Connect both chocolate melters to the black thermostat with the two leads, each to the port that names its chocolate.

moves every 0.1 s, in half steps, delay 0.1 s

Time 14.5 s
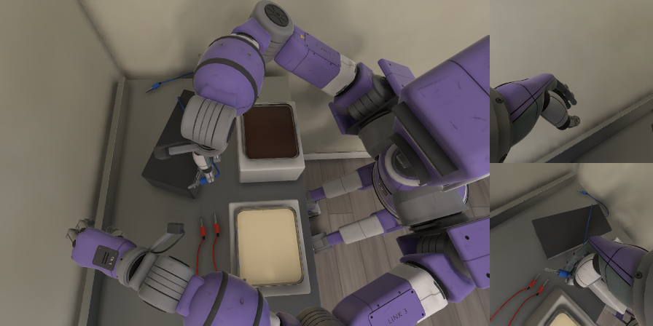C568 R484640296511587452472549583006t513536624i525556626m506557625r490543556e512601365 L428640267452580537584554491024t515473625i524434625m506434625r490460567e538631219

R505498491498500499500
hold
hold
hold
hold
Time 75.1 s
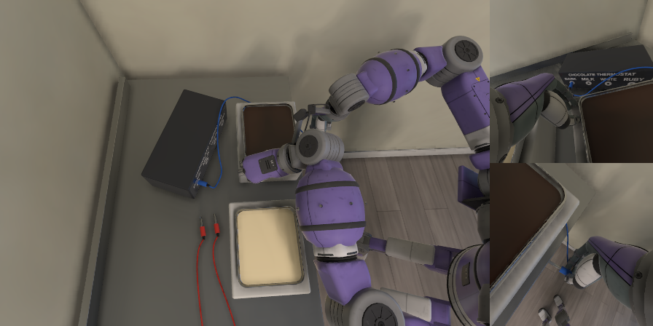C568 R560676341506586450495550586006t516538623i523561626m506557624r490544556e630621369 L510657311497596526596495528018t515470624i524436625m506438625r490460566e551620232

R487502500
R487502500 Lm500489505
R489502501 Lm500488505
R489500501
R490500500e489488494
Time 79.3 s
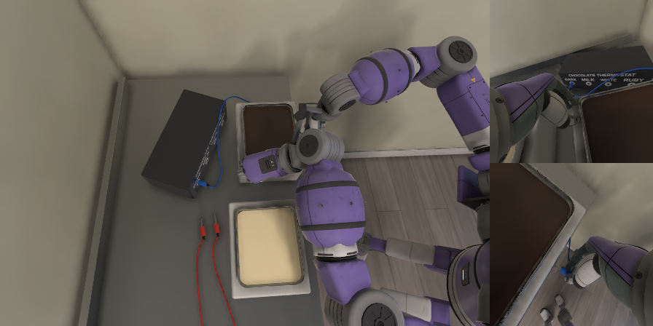C568 R556675341506587450499550587006t515538623i523561626m506557624r490544556e625620367 L510657311497596526596496528020t515470624i524436625m506435626r490460566e551620232

R492502501
R490502500
R490500500
R490500500i499489496m500491496 Lm500502499
R500500500 L500500500500500500500
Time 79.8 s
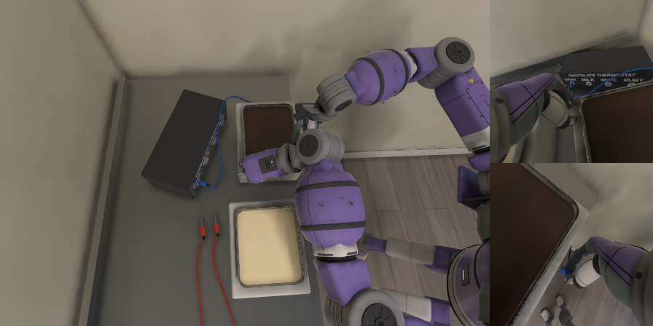C568 R554676341506587450499550587006t514538623i523560625m506558625r490544556e623620366 L510657311497596526596496528020t515470624i524436625m506435626r490460566e551620232

R502500501500500500500
hold
Lm500499500
hold
hold
Rt502519493m499491496
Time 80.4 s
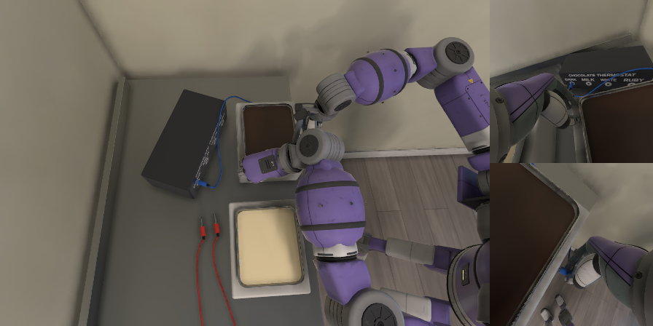C568 R554676341506587450499550587006t515538624i524560625m507557625r490544556e623620366 L510657311497596526596496528019t515470624i524436625m506436625r490460566e551620232

Rt502515494i499492497m499493497r500499501
Rt501504498i499498499m499500499r500498505
Rt500494500i500503500m500506500r500497509
Rt500491501i500504500m500507500r500499507
Rt500490501i500504500m500507501r500499505
Rt500495501m500503501
Ri500501500
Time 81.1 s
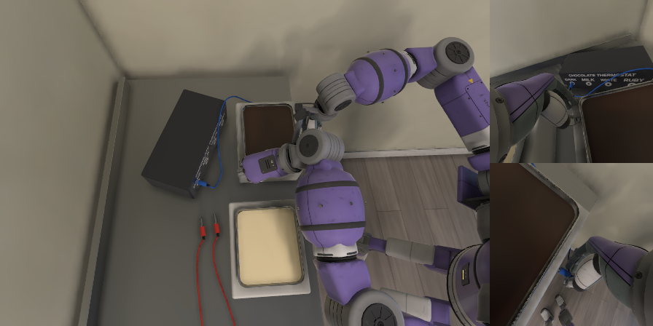C568 R554676341506587450499550587021t515529624i524565625m506565625r490540565e623620366 L510657311497596526596496528019t515470624i524436625m506436625r490460566e551620232

Rr500500501
Rt500501500
hold
R501500498499500507500
R503500497499500517500
R504500498499500517500
hold
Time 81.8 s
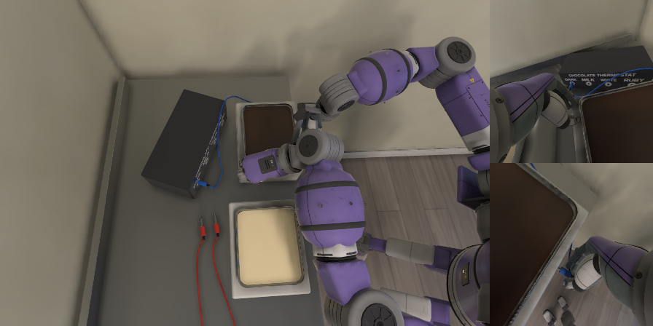C568 R554676341500587450496550586021t515529625i524565625m506565626r490540566e627621368 L510657311497596526596496528019t515470624i524436625m506436625r490460566e551620232

hold
hold
R506502502t500501500i500499500m500498500 L500516500
R512504502t500505500i500495500m500494500 L500530500
Rt500505500 L500528500
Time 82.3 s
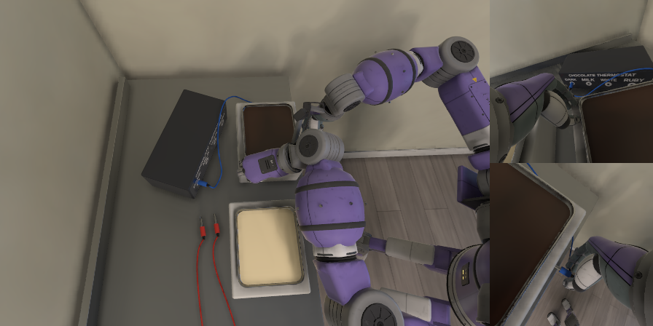C568 R555676341498586450495550586020t515529625i524564625m506564626r490540566e629621369 L510657311496596527596496528019t515470624i524436625m507437624r490460566e551621232

R502502501t500505500i500495500m500494500 L502528501m500499502
R499502502500500500500t500505500m500494500 Lt500496499i500502499m499499501
Rt500505500i500501500m500494500 Lt500489497i499505499m499502500r500499498
R494500501t500505500i500501500m500493499 Lt501483495i499507498m499505499r500500497
R489500501t500500499m500493499 Lr500500497
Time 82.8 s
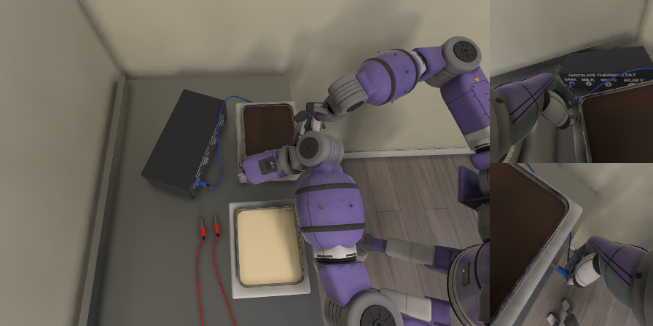C568 R556676341498587450494550586007t514536625i524560625m507556627r490540566e629621369 L510658311496596527596496528016t516469624i523440624m506436623r490459565e551621231

R477502499m500492499 Lr500500497
R468502497m499492499 Lt500497499r500500497
R464500496t502509498i499497499m499497497r500500499 Lt499515505i501491503m500498503r500500504
R455496494t503512498i499496499m500498497r500500498 Li501490503m500497504
R455498494r500500497 Li501490503m500498504
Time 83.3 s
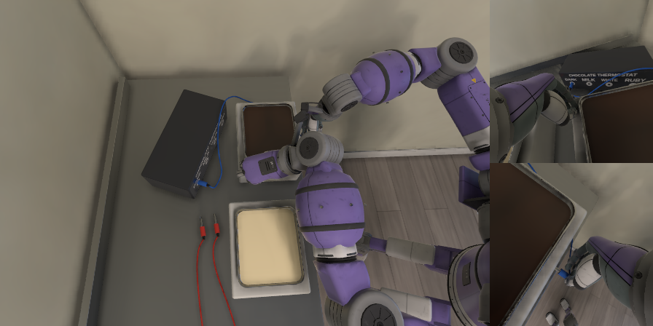C568 R552676341499587450495550586004t514537624i523559625m506553626r490540566e624621367 L510658311495596527596497528005t516459622i523441624m506438622r490460563e551621231

R464502494t502508498r500500497 Lt498513503m500497505
R474504494 Lt498513503i501491502m500496505
R481504495r500501498 L500524503t498513502m500495505
R493504496 L499518504
R503504497 L501510506t498509501i501499500m500494504
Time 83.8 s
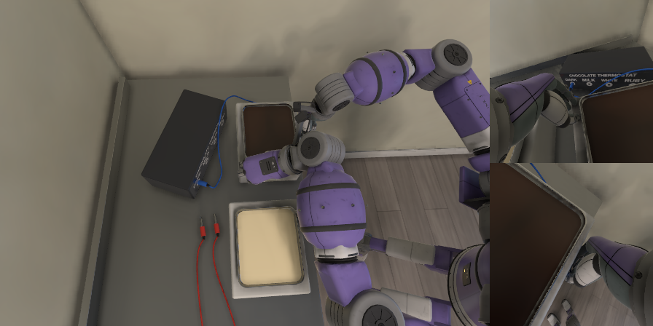C568 R549676341499587450495550587003t514539624i523558625m506554626r490541562e622621366 L510657311495596527596497528020t516470624i524431627m506438624r490460566e551621231

R504504495 L502508504i500503499m500493504
Lt499501500i500505499m500492504
Lt500495499m500492504
Lt501494500i499503500m500492504
R499500502500500500500 L497502500500500500500t501495500
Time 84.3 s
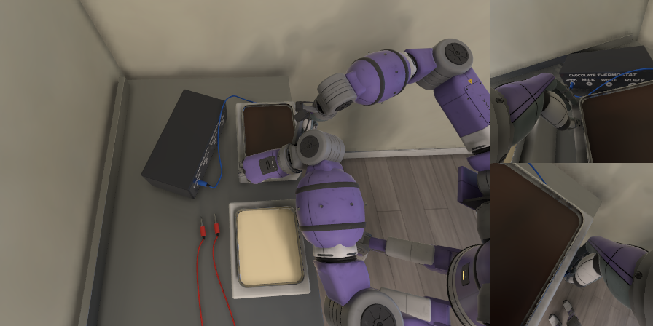C568 R549675341498587450494550587003t515539624i523559625m507555626r490541561e623621367 L510657311496596526596496528022t514474625i524435626m506438625r490460566e551621232

Lm500492504
R498502499 Lm500491503
Lm501492502
R500500500 L500500500m501492501
Rm499493497 Lm501493501
L497502500
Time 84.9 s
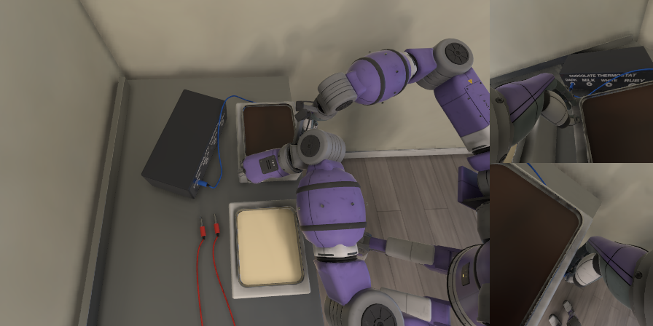C568 R549675341498587450494550587001t515540624i523558625m507555626r490541561e624621367 L510656311496596526596497528022t515471625i523436626m507431628r490460566e551620232

Lm500499500
Lm500501500
Lm500502499
Lt500501500i500499500
Rt500496501i501507502m500503500r500500501 Lt500502500i500497500m500500499
Rt499471504i502528504m501528503r500499503 Lm500500499
Rt500453500i501544500m501543501r500499504 Lm500501499
